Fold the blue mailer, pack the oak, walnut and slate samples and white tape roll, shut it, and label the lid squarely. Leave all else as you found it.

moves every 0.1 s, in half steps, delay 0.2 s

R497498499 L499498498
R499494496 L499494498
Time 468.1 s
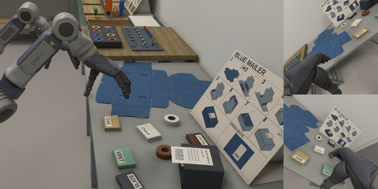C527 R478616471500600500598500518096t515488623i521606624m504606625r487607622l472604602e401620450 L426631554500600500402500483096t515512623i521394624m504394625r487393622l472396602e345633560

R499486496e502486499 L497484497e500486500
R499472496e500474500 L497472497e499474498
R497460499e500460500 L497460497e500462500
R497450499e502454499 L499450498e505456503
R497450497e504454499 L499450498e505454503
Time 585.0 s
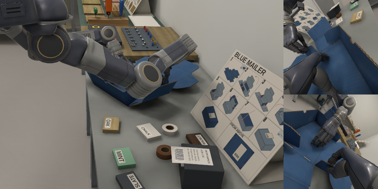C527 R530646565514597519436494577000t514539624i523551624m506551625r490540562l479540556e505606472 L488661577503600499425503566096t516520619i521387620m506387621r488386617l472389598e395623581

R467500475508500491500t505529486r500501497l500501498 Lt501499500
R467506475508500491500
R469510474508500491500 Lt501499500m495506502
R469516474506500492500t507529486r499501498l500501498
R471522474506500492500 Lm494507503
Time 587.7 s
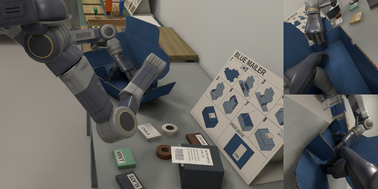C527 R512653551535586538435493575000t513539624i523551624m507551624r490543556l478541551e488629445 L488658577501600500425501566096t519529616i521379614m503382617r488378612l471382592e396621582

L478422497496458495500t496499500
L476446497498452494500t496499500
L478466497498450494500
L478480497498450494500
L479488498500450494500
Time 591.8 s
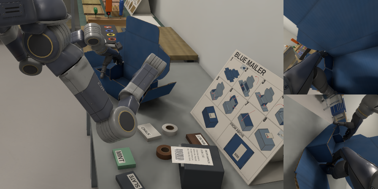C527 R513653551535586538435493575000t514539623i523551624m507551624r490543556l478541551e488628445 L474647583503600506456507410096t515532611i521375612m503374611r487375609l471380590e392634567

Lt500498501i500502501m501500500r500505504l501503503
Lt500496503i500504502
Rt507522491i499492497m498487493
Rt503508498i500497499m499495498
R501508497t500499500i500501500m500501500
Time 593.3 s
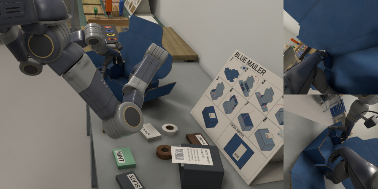C527 R511643549530589533435493576034t514523624i523571625m507571625r490541563l478540557e492625446 L475647583503600506457507410096t515528613i521379614m503369609r488380613l472384593e392634567

R497444499482504529500r500500502 Lt501498501i500500501
R503450497481504531500l501500501
R508454493483506533500r500499501 Lm501506504r500501501
R518460484489508533500 Ll499498498
R536474461501510529500 Lt500501499
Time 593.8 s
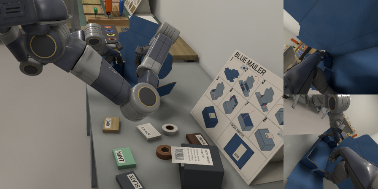C527 R510628547507598518440490579035t514522624i523572625m507572625r490541566l479539559e503613452 L475647583503600507457507410096t515527614i521379615m503369609r487380614l473387596e392634567

R553490441512514525500
R563504427521518521500e474532443 Lr500501500
R567514422526518517500e468534445 Lt501499501
R567524422523514512500e471528457
R561534428515508508500e480518471
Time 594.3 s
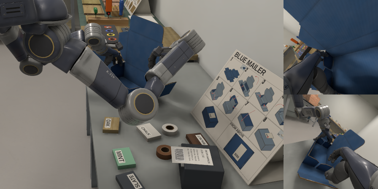C527 R522624533486595527455470584035t514522624i523572625m507572625r490540566l479540559e502614446 L475647583503600506457507410096t514530612i521379615m504369609r487382615l473388597e392634567

R547536443506504504500e490506482
R533532458e496500489
R516520478e501498496
Re502498499
hold
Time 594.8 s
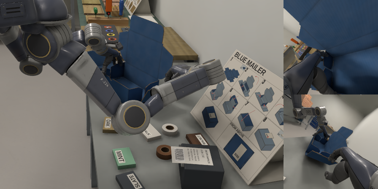C527 R535633517482591537462459583035t514522624i523572625m507572625r490540566l479540559e497618438 L475647583504600507457508410096t514529613i521379615m504369609r487382614l473388597e392634567

hold
hold
Lt501501499
R496498501
hold
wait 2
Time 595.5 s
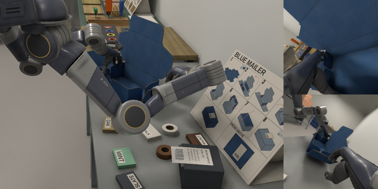C527 R535633517483591537461459583035t514522624i523572625m507572625r490540566l479540559e497618438 L475647583503600507457507410096t514531612i521379615m504369609r487382614l473388597e392634567

R497514503
R496532506
R494546508
R492548509 Lt501498501
R492544509
R494536506
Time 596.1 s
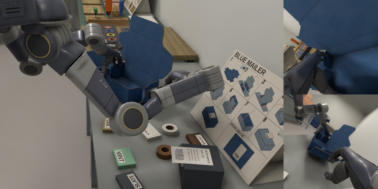C527 R535639518483591537462459583035t514522624i523572625m507572625r490540566l479540559e495620439 L475647583503600506456507410096t514531611i521379615m504369609r487382614l473388596e392634567

R497520503 Lt501498502
Lt501497502
R498498501
hold
R497498503500498500500t501495500i500505500m500505500 Lt501499501
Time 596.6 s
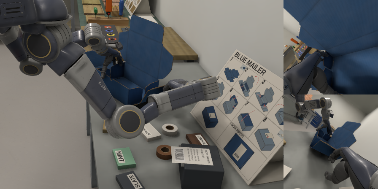C527 R534647519483591537461459583035t514522624i523572625m507572625r490540566l479540559e493623440 L475647583503600506456507410096t514530612i521379615m504369609r487382614l473387596e392634567

R491490511502496499500t501486500i500513500m500514500
R483482520502494499500t500485500i500515500m500515500
R476476529503492501500e509490510
R475474533503490501500t500495500
R475476533505490503500
R474478531508490504500
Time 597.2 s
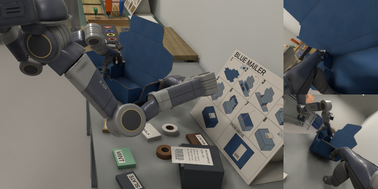C527 R531644523481591537458458580063t515508624i523586625m507586625r490540566l479540559e494622442 L475647583503600507457507410096t515529613i521379615m504369609r487382614l473387596e392634567

R473482534508490506500m500501501
R472486536508490506500
R472490536510492505500 Lt500501499
R470492539511494507500
R469496539509496508500
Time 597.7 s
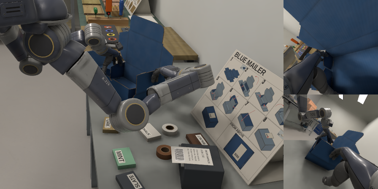C527 R525639531474588540453452574067t515506624i523588625m507587625r490540566l479540559e496621447 L475647583504600507457508410096t515529613i521379615m504369609r487382614l472387596e392634567

R467500540508498506500
R467506540510500505500i501501500e490512514
R467510540511500507500e490514514
R473512534514498510500
R480514529518496511500
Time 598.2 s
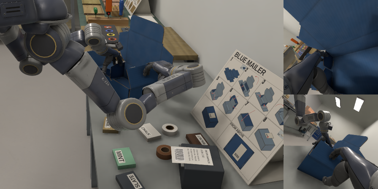C527 R516638543467582547453442567066t515506624i523587625m507588626r490540566l479540559e494624452 L475647583503600507457507410096t514531612i521379615m504369609r487382614l472387596e392634567

R483522526519496513500
R484524522517496513500
R488516514511498507500
Rm499500500
hold
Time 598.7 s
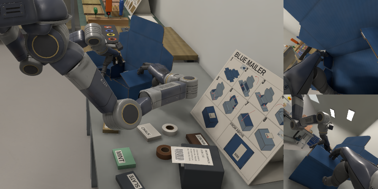C527 R510642551457569558459428555067t515506624i524588625m507587625r490540566l479540559e490627458 L475647583503600507457507410096t514531612i521379615m504369609r487382614l472387596e392634567

hold
R501506502489500493500t500506500i499494500m500495500
R499510504481500485500
R497508505480500477500t500506500m500495500
R495508504482502470500t500505500i500501500m500501500
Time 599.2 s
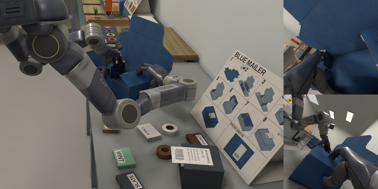C527 R510643552457570557458429556066t515507624i524587625m506588625r490540566l479540559e490627458 L475647583504600507457507410096t515531612i521379615m504369609r487382614l472386595e392634567

R492508502483502466500t500504500i500501500
R492510502484504463500t500504500m500502500e506494479
R490510503487506458500t500504500
R492510502488506456500
R492510501493508458500t500503500
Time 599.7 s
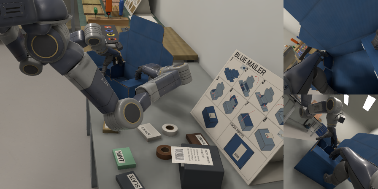C527 R510646552480588544443453567056t515515624i523585625m506587626r490540566l479540559e492626455 L475647583503600507457507410096t515531612i521379615m504369609r487382614l472386595e392634567

R496510499497508459500t500503500
R497508499502508461500
R499506498508506466500t500502500
R499504496510504474500t500502500
R501504496510502478500
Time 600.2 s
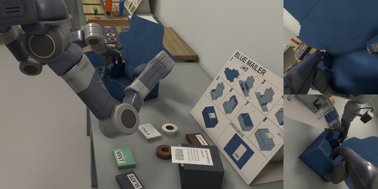C527 R510649552519590540435481574052t515520624i523585625m506587626r490540566l479540559e488629449 L475647583504600506457507410096t515531612i521379615m504369609r487382614l472386595e392634567

R503504495508502485500t499502500
R503504495507500489500t500504499i500495500m500496499r500500499
Rt500504499i500495500r500500498l500500499
R501502497t500504499i500494500l500500498
Ri500494500m500498500r500501498
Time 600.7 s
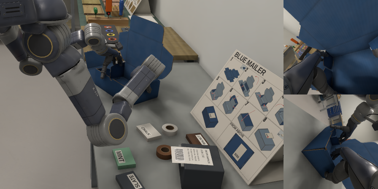C527 R511649551535581547434486573049t515522624i523586625m506586625r490540566l479540559e481634445 L475647583504600506457507410096t515531612i521379615m504369609r487382614l472386595e392634567

hold
R502506499497504499500t500502500i500493500
R502510499494506496500m500499500r500500499
R500514500492506494500
R501514502490508495500
